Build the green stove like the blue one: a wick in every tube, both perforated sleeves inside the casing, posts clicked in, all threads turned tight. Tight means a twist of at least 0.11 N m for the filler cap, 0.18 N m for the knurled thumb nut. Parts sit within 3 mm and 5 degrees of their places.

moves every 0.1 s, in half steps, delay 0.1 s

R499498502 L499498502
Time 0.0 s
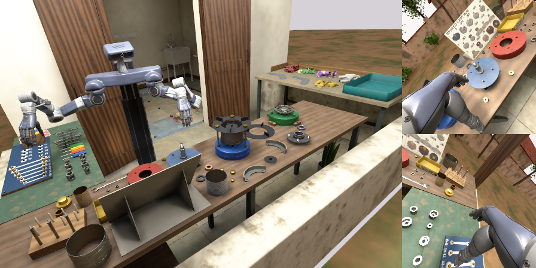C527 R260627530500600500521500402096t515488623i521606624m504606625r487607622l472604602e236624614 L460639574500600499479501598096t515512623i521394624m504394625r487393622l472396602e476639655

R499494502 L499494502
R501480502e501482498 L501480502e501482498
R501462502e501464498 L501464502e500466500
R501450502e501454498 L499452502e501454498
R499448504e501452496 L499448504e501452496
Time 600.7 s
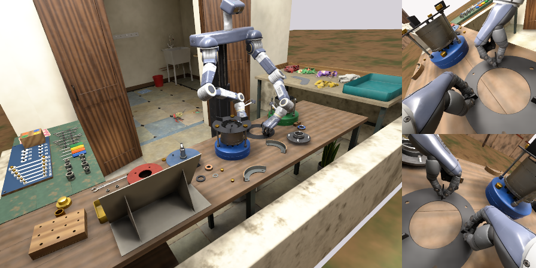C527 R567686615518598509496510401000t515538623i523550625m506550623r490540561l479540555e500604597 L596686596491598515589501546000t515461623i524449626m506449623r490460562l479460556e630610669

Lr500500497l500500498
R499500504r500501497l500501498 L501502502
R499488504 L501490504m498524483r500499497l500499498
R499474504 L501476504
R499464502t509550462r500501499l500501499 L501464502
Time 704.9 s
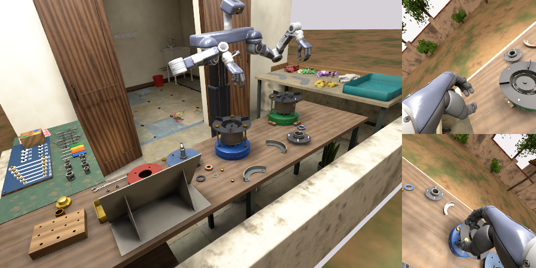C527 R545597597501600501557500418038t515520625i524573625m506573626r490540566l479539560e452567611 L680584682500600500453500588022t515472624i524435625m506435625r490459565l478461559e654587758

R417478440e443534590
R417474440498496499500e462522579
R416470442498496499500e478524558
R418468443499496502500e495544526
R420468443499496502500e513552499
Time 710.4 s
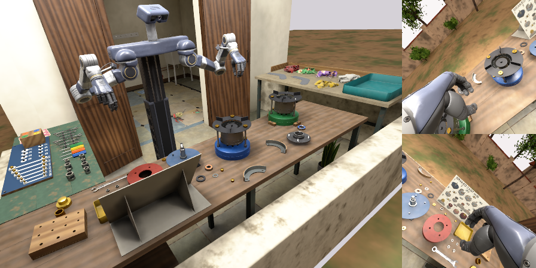C527 R384584512500600500562500422038t515520625i524573625m506573626r490540566l479539560e319580570 L549589621500600500460500591034t515478624i524429625m506428625r490459565l478461559e527593698

L420554452500528500500e491536481
L420556452500528500500
L420554452498528499500
L420552452498528499500
L416546449499528502500e502526463
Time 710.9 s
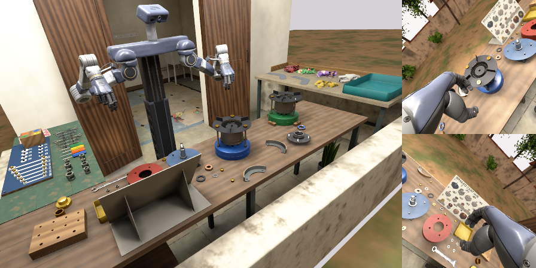C527 R383584511500600500562500422038t515520625i524573625m506573626r490540566l479539560e319580570 L527604607501600500485500599040t515481624i524426625m506426625r490459565l478461559e524603691

L413538446499528502500e512514456
L411526445500528500500
L409518445500528500500
L410510443500526500500
L410502443498526499500
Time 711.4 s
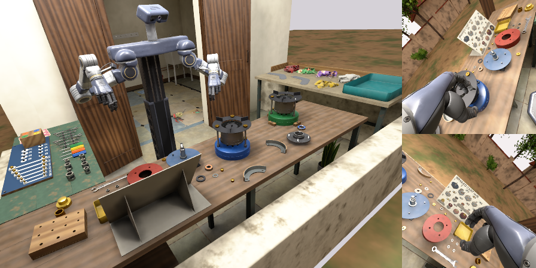C527 R383584511500600500562500422038t515520625i524573625m506573626r490540566l479539560e319580570 L503612591500600501511500599040t515481624i524426625m506426625r490459565l478461559e531605673

L407498444498528499500e529482400
L407498444498528501500e521478398
L408500442499528502500
L408504442500528500500
L409514445498528499500
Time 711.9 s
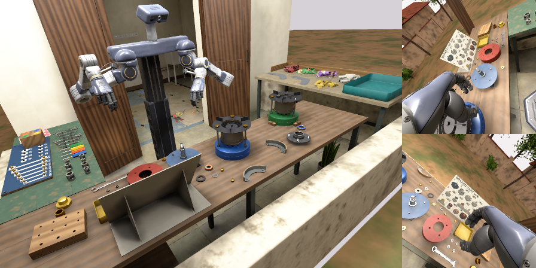C527 R383584511500600500562500422038t515520625i524573625m506573626r490540566l479539560e319580570 L478612575500600501537499593040t515481624i524426625m506426625r490459565l478461559e535599644

L413528448498530501500
L420546452499530502500e471506436
L429562456499530502500
L438576463498530501500
L445584467498528501500
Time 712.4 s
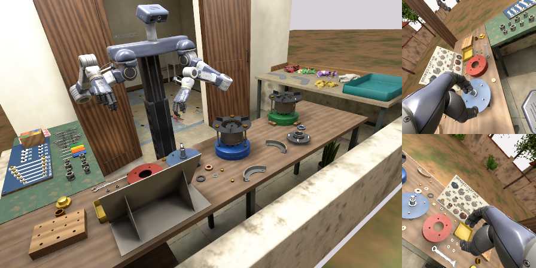C527 R383584511500600500562500422038t515520625i524573625m506573626r490540566l479539560e319580570 L456624561500600501561499579040t515481624i524426625m506426625r490459565l478461559e527602626

L449588468498526501500
L448590470498528499500e464518472
L448590470500528500500e463512467
L449590468499528502500e458514464
L449590468498528501500e452514462
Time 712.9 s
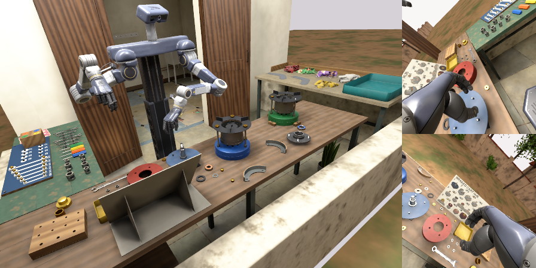C527 R383584511500600500562500422038t515520625i524573625m506573626r490540566l479539560e319580570 L441648551500600501580499560040t515481624i524426625m506426625r490459565l478461559e516606617

L449588468498528501500e446512461
L448588470499526502500e438510461
L450584470499526502500e432508461
L459570475498522501500e436506468
L472554482498516501500
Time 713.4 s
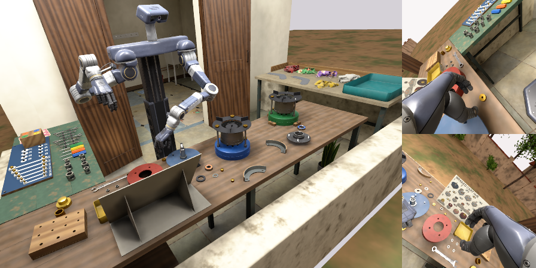C527 R383584511500600500562500422038t515520625i524573625m506573626r490540566l479539560e319580570 L427672542501600501592499538040t515481624i524426625m506426625r490459565l478461559e499608606

L486530490498508501500
hold
L501500502
hold
hold
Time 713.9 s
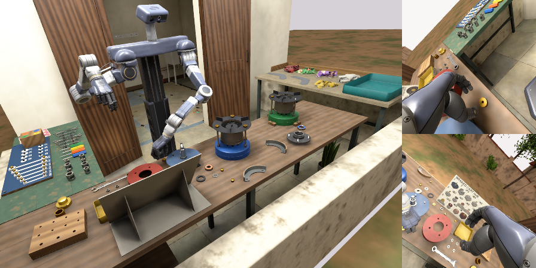C527 R383584511500600500562500422038t515520625i524573625m506573626r490540566l479539560e319580570 L424677540500600500594500533040t515481624i524426625m506426625r490459565l478461559e495609605

hold
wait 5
L501498502
hold
hold
L504510516
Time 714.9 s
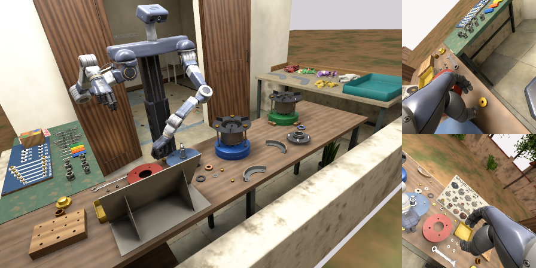C527 R383584511500600500562500422038t515520625i524573625m506573626r490540566l479539560e319580570 L424677540500600500594500533040t515481624i524426625m506426625r490459565l478461559e495609605

L509520527
L508528523
L503530513
L500530506
L499528502
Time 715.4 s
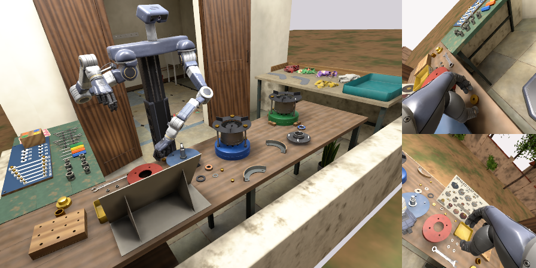C527 R383584511500600500562500422038t515520625i524573625m506573626r490540566l479539560e319580570 L425685544500600500594500533040t515481624i524426625m506426625r490459565l478461559e495613609

L499518502
hold
hold
Lt500495500i500505500m500505500
hold
Lt500495500i500505500
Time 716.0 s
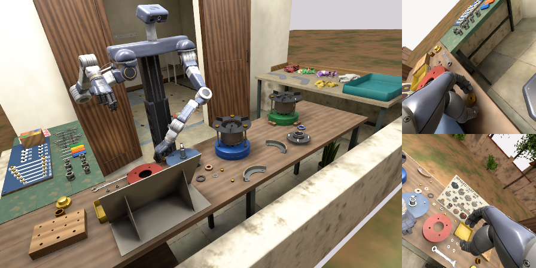C527 R383584511500600500562500422038t515520625i524573625m506573626r490540566l479539560e319580570 L425687544500600500594500533037t515480624i524428625m506429625r490459565l478461559e494613609

Lt500494500i500505500m500505500
Li500505500
Lt500494500i500505500m500505500
Lt500493499i500505500m500505500
Li500505500m500505500
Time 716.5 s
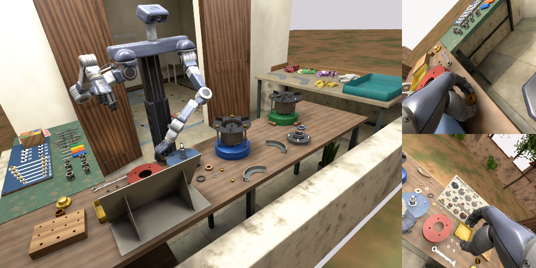C527 R383584511500600500562500422038t515520625i524573625m506573626r490540566l479539560e319580570 L425687544500600500594500533026t516477625i524436625m506436625r490459565l478461559e494613609

Lt500493500i500505500m500505500
Lt499500500i500501500m500505500
Lt500498500i499502500m500501500
Lt500492498i499504499m500502499
Lt501486497i499507498m500504498r500500497l501499498
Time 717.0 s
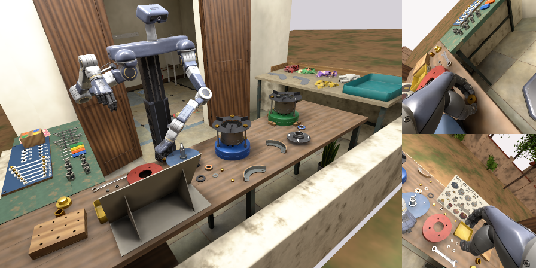C527 R383584511500600500562500422038t515520625i524573625m506573626r490540566l479539560e319580570 L425687543500600500594500533019t515474625i524439626m506441626r490459565l478461559e494613609

L503504503t502484495i499508497m500506497
Lr500500497l501499497
Lt501484496i498510497m499508497r500500497
Lt501485496l500500498
Lr500500497l500500498
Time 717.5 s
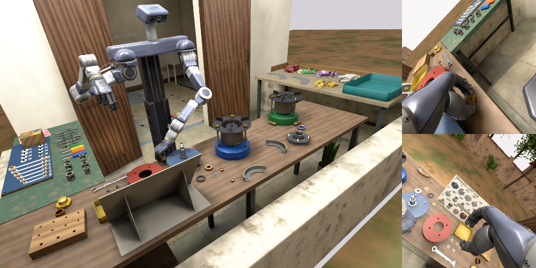C527 R383584511500600500562500422038t515520625i524573625m506573626r490540566l479539560e319580570 L425687543499600500594501534017t515472624i524439626m506441625r490459561l479460556e494613609

hold
L503496503r500499497l500499498
L503484503
L501468502
L501462502r499499498l500499498e517484492
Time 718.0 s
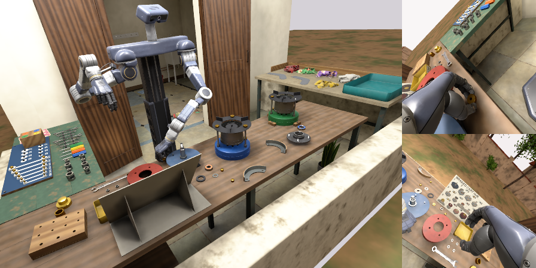C527 R383584511500600500562500422038t515520625i524573625m506573626r490540566l479539560e319580570 L425685543500600500594500534017t515472624i524439626m506441625r490458558l479459553e496613609

L501452504
L501438502
L499424502
L499414502
L501408502e524466481
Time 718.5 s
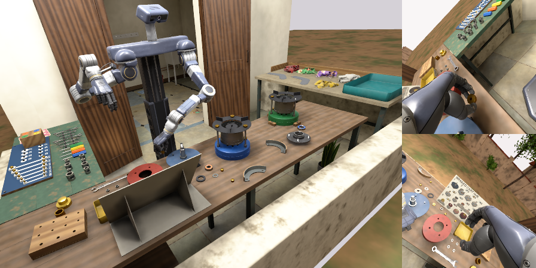C527 R383584511500600500562500422038t515520625i524573625m506573626r490540566l479539560e319580570 L425669544500600500594500534017t515472624i524440626m506441625r490458556l478458551e502607607

L501406502e522462479
L499408502e516462479
L499412504e511464480
L499422504e509468482
L499438502e506474485
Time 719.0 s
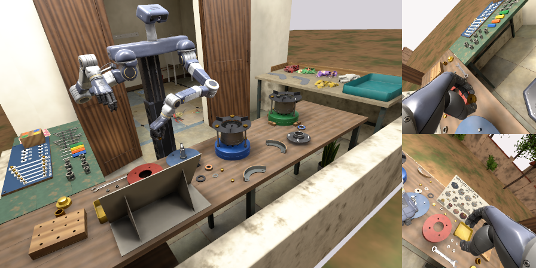C527 R383584511500600500562500422038t515520625i524573625m506573626r490540566l479539560e319580570 L425644544500600500594500534016t515472624i524440626m506441625r490458556l478458551e507598602

L501460502
L501482502
L501494502
L499498502500502500500
hold
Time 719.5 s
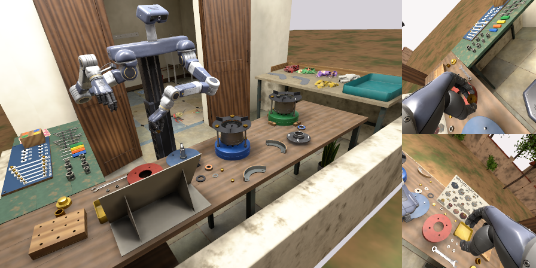C527 R383584511500600500562500422038t515520625i524573625m506573626r490540566l479539560e319580570 L425637544500600500594500533016t515472624i524440626m506441625r490458556l478458551e507595601

hold
hold
B500502500
B500507500
B501514500
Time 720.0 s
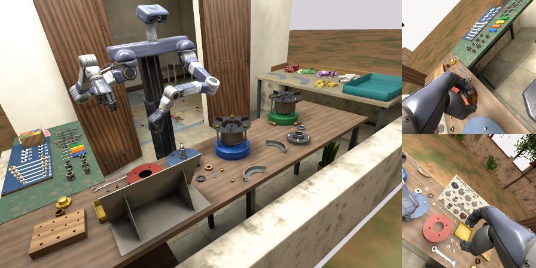C527 R384585512500600500562500422038t515520625i524573625m506573626r490540566l479539560e320580571 L425637544500600500594500533016t515472624i524440626m506441625r490458556l478458551e508595601

B501522500
B501530500
B502538500
B502544500
B502549500
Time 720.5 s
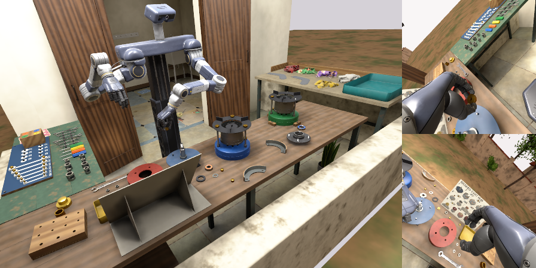C527 R399584521500600500562500422038t515520625i524573625m506573626r490540566l479539560e335580579 L441637553500600500594500533016t515472624i524440626m506441625r490458556l478458551e523595611

B503554500
L499498504 B503559499
B503563499
B503566500
B503569500
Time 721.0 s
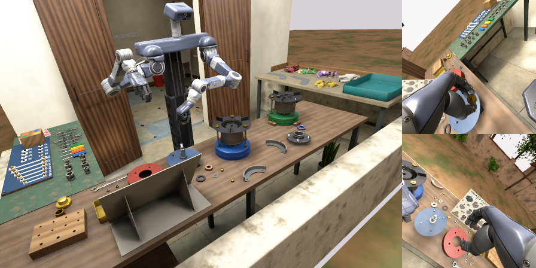C527 R427584538500600500562500422038t515520625i524573625m506573626r490540566l479539560e362580596 L469637570500600500595500533016t515472624i524440626m506441625r490458556l478458551e551595627

B503571500
B503571500
B504571500
B504570499
B503568499
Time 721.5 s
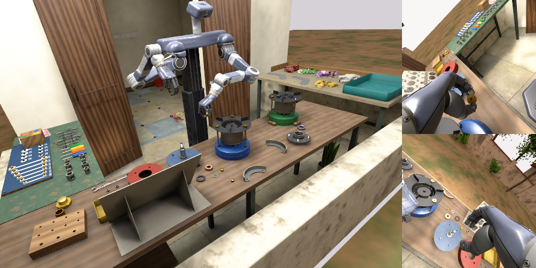C527 R460584558500600500562500421038t515520625i524573625m506573626r490540566l479539560e396580617 L502637590500600500595500533016t515472624i524440626m506441625r490458556l478458551e584595647

B503566500
B503563500
B503559500
B502554500
B502548500
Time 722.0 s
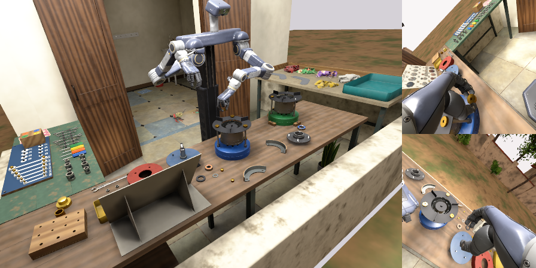C527 R489584575500600500562500421038t515520625i524573625m506573626r490540566l479539560e424580634 L531637607500600500595500532016t515472624i524440626m506441625r490458556l478458551e613595664

B502542500
B502535500
B501529500
B501521500
B501514500
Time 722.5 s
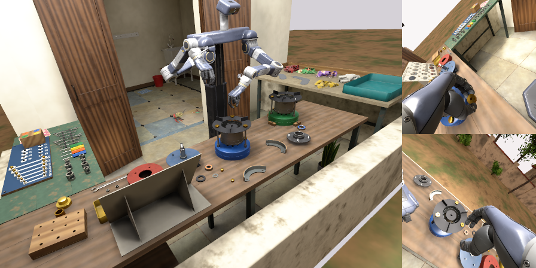C527 R505584585500600500562500421038t515520625i524573625m506573626r490540566l479539560e440580643 L546637617500600500595500532016t515472624i524440626m506441625r490458556l478458551e628595673

hold
hold
hold
hold
hold
